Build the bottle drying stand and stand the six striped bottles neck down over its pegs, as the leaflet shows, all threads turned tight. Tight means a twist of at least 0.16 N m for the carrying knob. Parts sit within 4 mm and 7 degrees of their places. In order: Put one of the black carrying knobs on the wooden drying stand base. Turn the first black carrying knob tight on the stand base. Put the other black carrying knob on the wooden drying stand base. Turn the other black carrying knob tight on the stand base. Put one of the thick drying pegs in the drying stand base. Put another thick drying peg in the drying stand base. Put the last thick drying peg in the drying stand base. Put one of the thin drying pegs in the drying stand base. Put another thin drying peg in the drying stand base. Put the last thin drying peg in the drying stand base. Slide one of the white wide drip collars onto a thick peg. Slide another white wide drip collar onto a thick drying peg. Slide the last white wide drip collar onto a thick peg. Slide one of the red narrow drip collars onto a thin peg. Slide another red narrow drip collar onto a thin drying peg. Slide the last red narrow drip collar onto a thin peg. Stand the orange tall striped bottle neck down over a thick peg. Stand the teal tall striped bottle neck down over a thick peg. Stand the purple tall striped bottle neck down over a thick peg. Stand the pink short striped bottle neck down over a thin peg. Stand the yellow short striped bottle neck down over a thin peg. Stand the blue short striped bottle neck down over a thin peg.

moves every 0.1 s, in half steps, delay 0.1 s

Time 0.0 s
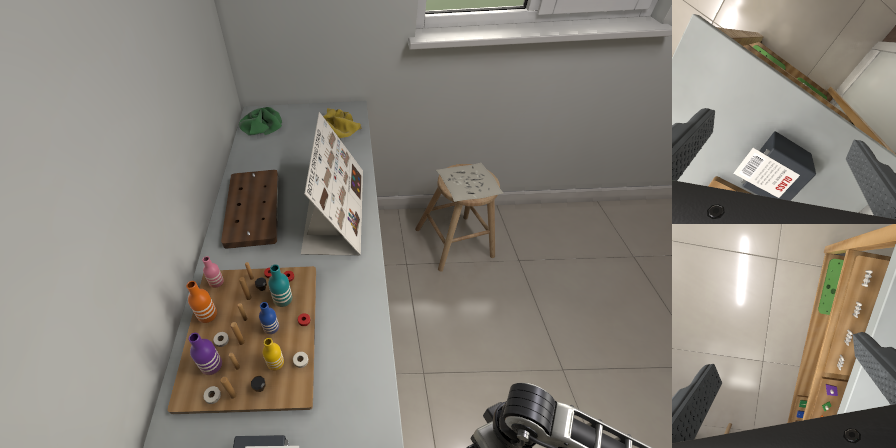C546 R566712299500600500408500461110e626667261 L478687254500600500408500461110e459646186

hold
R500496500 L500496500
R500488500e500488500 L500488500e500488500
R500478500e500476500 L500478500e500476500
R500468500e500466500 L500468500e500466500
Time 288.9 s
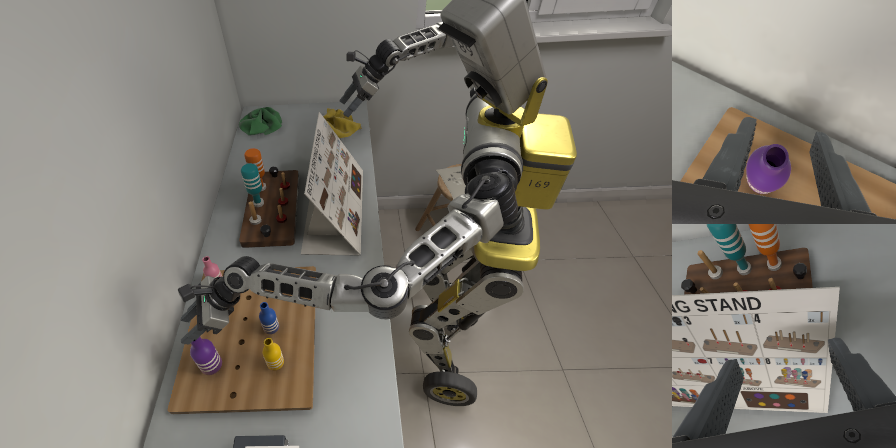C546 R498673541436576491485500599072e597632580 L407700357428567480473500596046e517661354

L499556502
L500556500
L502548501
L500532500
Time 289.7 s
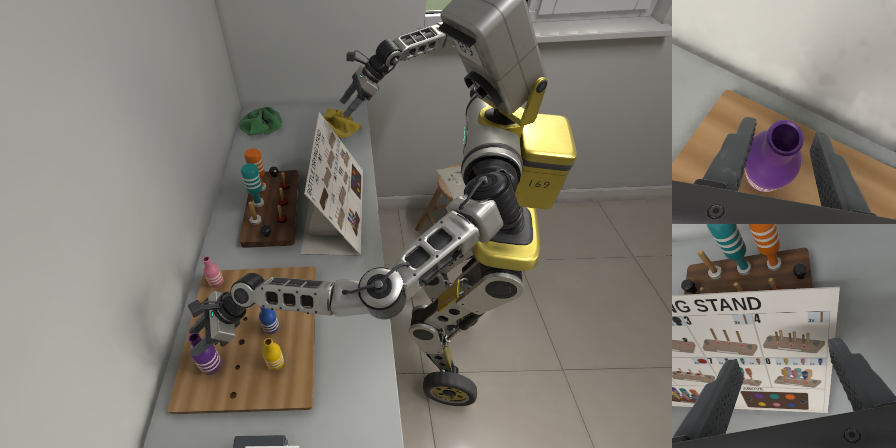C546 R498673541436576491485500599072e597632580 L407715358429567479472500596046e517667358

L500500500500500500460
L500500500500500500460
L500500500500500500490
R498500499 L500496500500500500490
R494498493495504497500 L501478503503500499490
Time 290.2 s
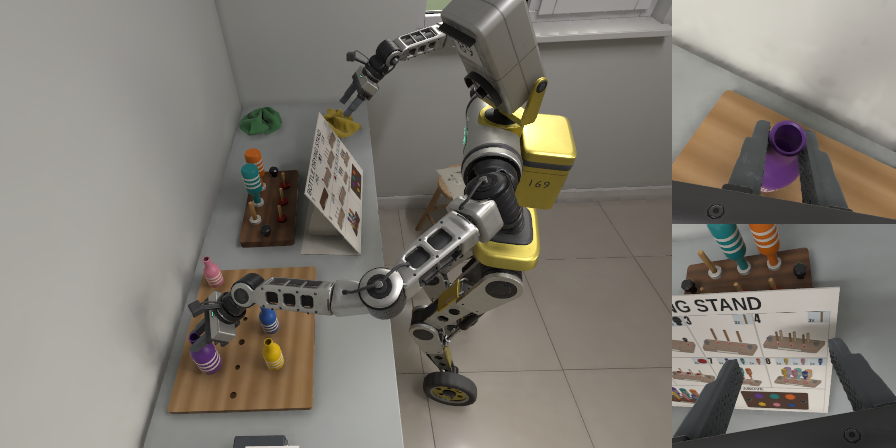C546 R498673541436576491485500599072e597632580 L407715358429567479472500596024e517667358

R491494487487508494500 L507454508505500498500
R486490478481514489500 L524438525513498495500
R482490474476518486500 L541436544523498493500
R481488471474518485500 L552442558529498490500
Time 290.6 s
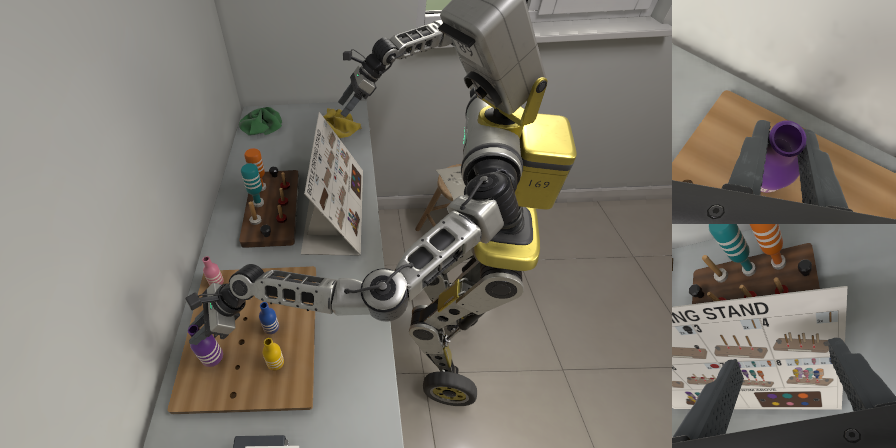C546 R496672538439578488491509599072e593630579 L409707360430569482472496596024e518664354

R481486471473518487500 L558450565534496489500
R479486470473518487500 L558454569535496488500
R477488469473518487500 L558456569535498488500
R477488469472518484500 L552456571535498488500
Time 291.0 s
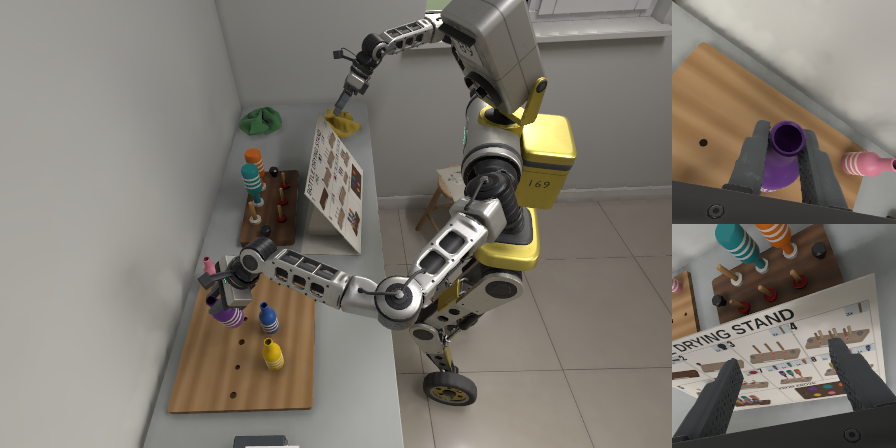C546 R491669531446581478509531595072e583625576 L423694376437578501468473591024e524659346

R479486470472518484500 L550456572536496489500e508484488
R479486470473518487500 L546454575536496489500
R479486470473518487500 L544454576535498488500
R479486470474518485500 L540454579535498486500
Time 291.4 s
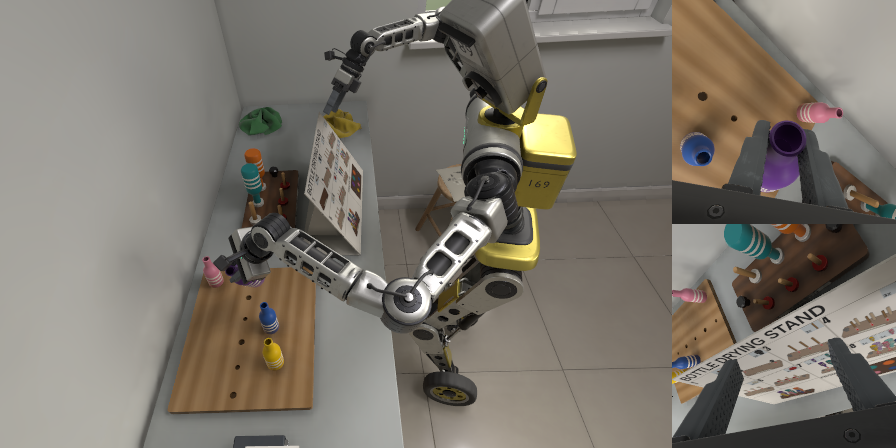C546 R486666524451581468526548584072e577624573 L433685391443580520463454580024e525657345

R479486470474520485500e474488485 L537454580537498487500
R479486470474520485500e474490485 L535454581536496489500
R476484471473518487500e476494486 L532454582535496488500
R476486471473518487500e475500488 L528452582535498488500
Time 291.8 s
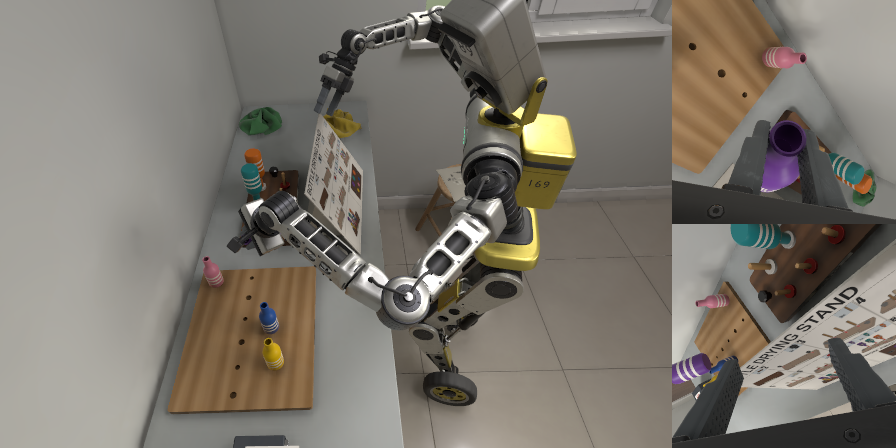C546 R481663517455579459543560568072e571622570 L441675409450577540456438565024e523657347

R476486471473518487500e475502488 L525452583535498488500
R477484469473518487500 L522452584535496488500
R479484470472518484500 L519450586536498489500
R478484472472518484500 L516450587536498489500
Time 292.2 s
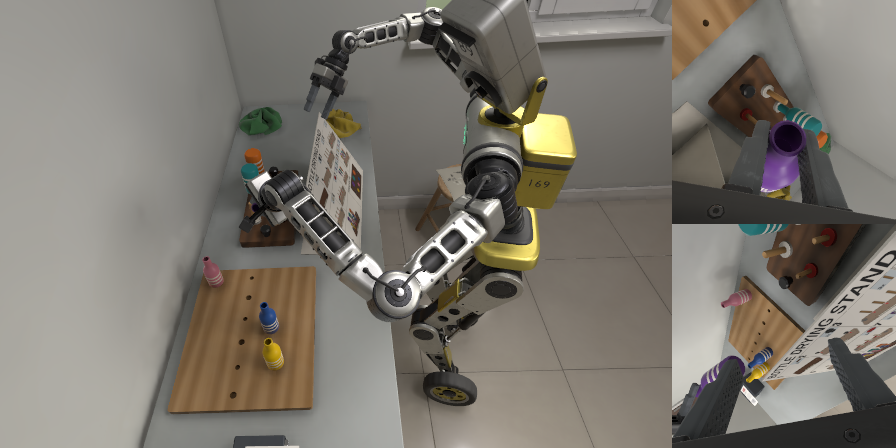C546 R476660511457574449558566547072e565622567 L446665427456569558448428546024e518658352

R476484471473520487500 L512450586535496488500
R477484469473520487500 L510450587534496489500
R477484469474518485500 L509452584534498489500
R476484471474518485500 L508462568528498491500
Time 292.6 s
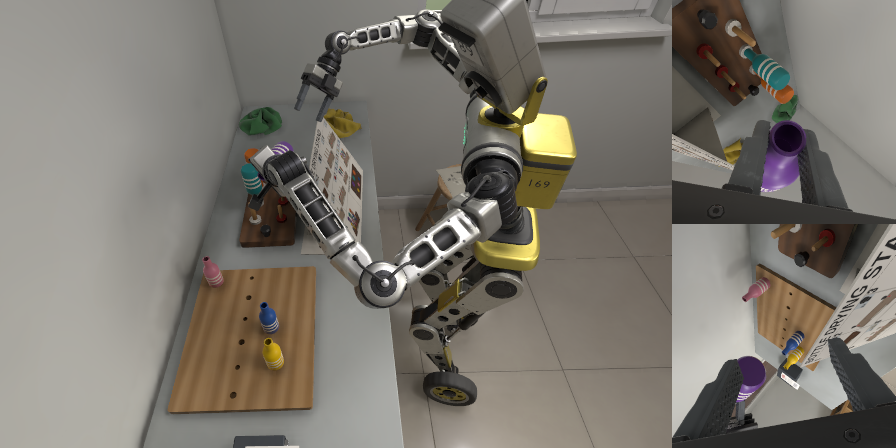C546 R472657505457569441570567527072e562623565 L449655444459557571442424528024e514659358

R476484471473518487500 L505472546520498494500
R476482471473518487500 L502484523511500496500
R476482471473518487500
R476484471474518485500
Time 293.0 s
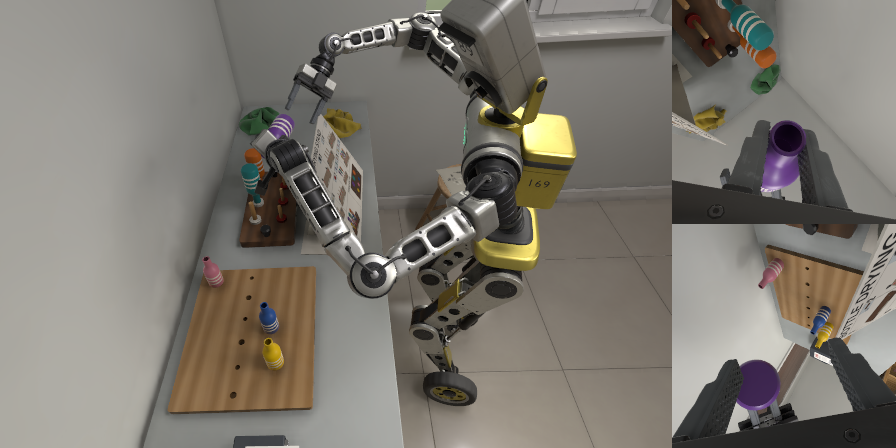C546 R466653498455559433580561501072e557624562 L450649455461548579437424516024e511660364

R475484473474518485500
R482486478478514490500 L501500498502500501500
R487492485486510493500
R493496492493506497500
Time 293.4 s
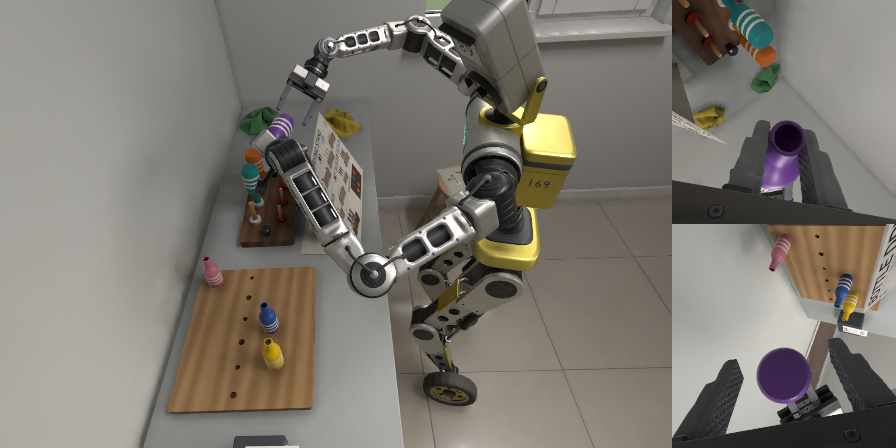C546 R461650493452552429584551481072e554624559 L450649454461548579438423515024e511660363

hold
hold
R495500487
R490500469
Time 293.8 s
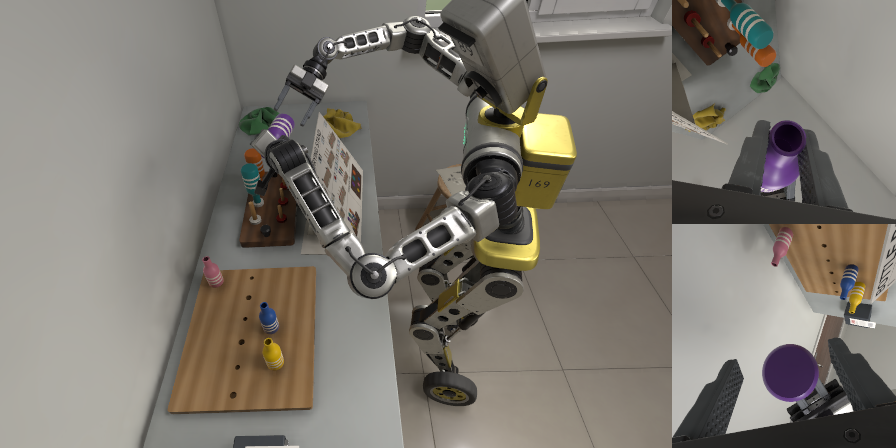C546 R460649492452551429584550479072e553624559 L450649454461548579438423516024e511660363

R489500457
R488500455
R487500452
R488500455
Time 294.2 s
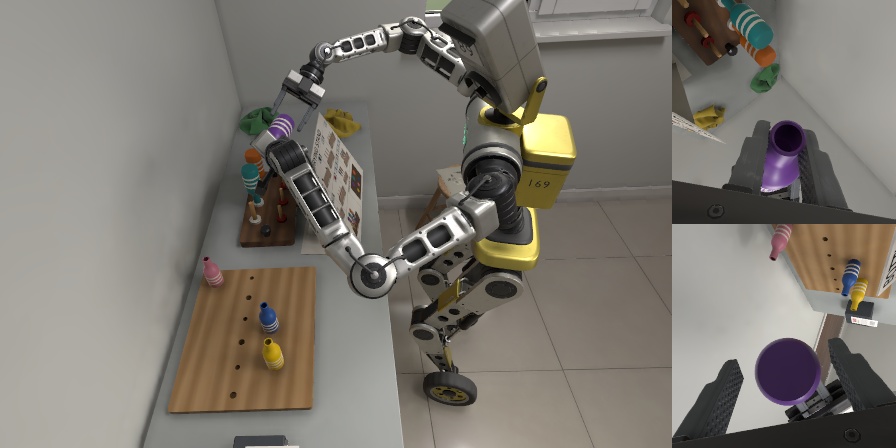C546 R458650483452551429584550479072e548623553 L450649454461548579438423516024e511660363

R490500464
R495500478
R498500490
hold
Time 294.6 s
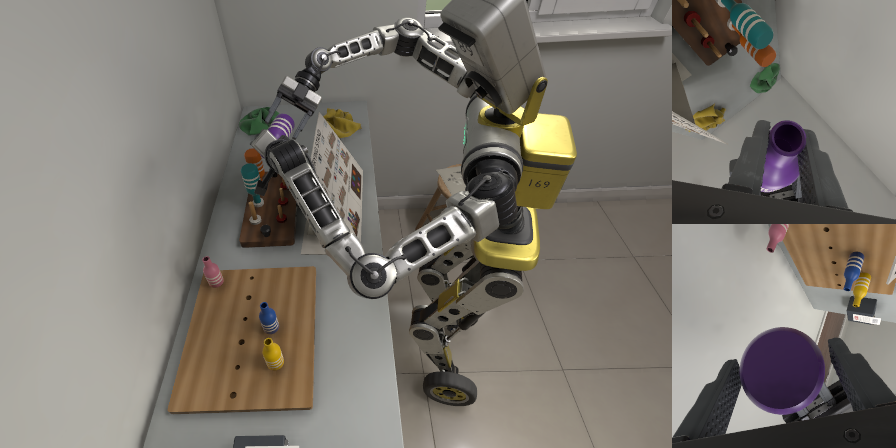C546 R456650476452551429584550479072e546622550 L450649454461548579438423516024e511660363

hold
R500500500500500500460
R500500500500500500460
R500500500500500500460
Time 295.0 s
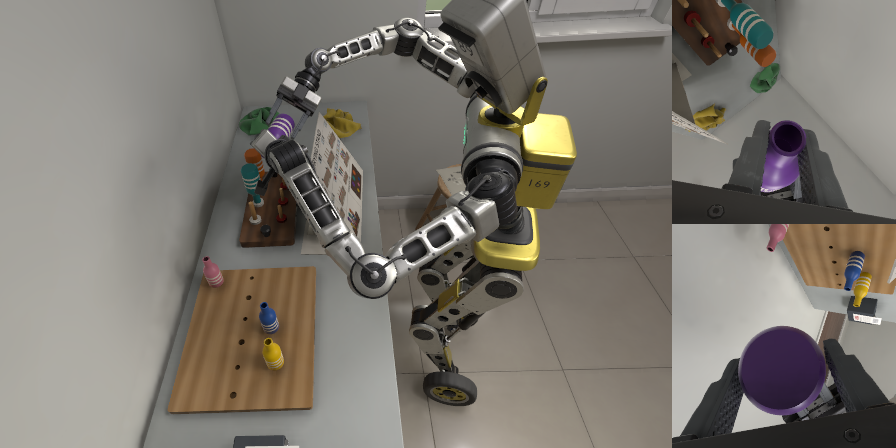C546 R456650476452551429584550479056e546622550 L450649454461548579438423516024e511660363

R500498500500500500490
R500498500500500500490
R500498500500500500490
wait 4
L500500500500500500522
hold
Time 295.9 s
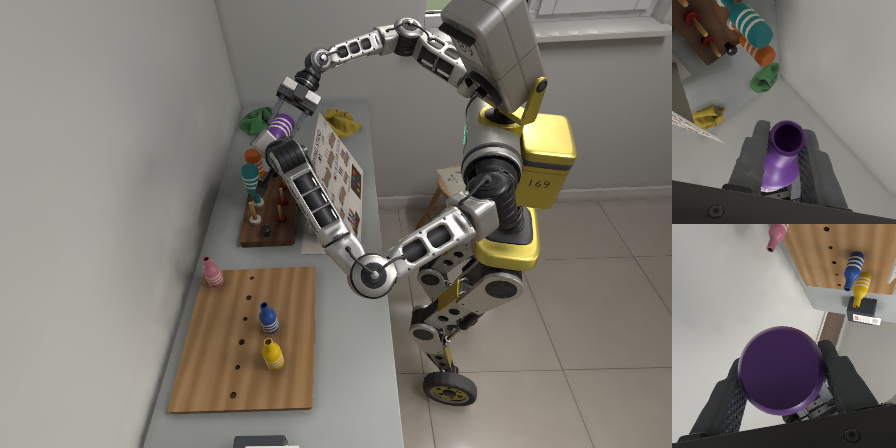C546 R456649476452551429584550479056e546622550 L450649454461547579438423515026e511660363

hold
hold
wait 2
R508498520502498501500 L495500478
R519496540504496502500 L490502455497502501500
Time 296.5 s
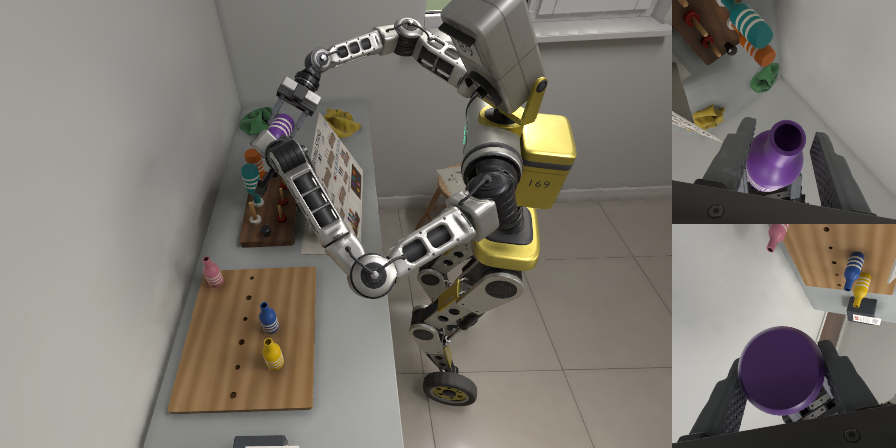C546 R456649476452551429584550479056e546622550 L450649454461547579438423515046e511660363

R532486535512488503500 L493506441492506507500
R542480513520480505500 L497510441487512514500
R543476494526476506500 L504516453481516517500
R540476486526474506500 L512518470477518520500
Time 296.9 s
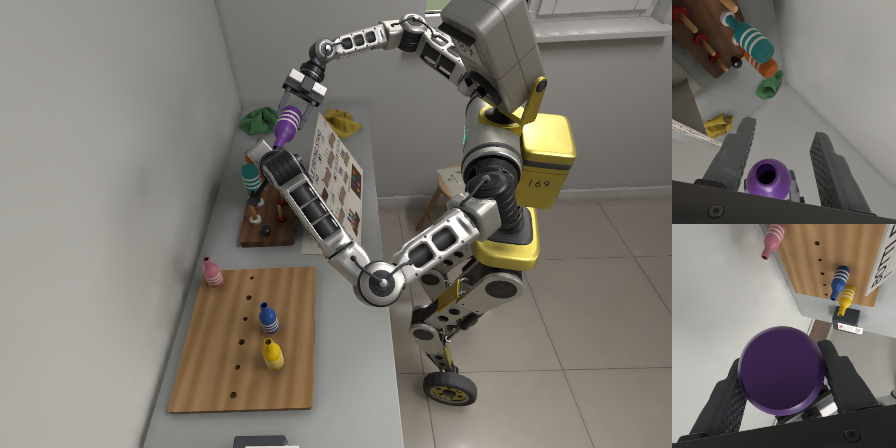C546 R462647482457557430584553491056e550620554 L448650443462550578443421522046e514660358

R536476484526476506500 L515518483477520520500
R534476485526476506500 L514518485477520520500
R534478485528476507500 L515516483477518520500
R528478491528478507500 L515516483476518522500
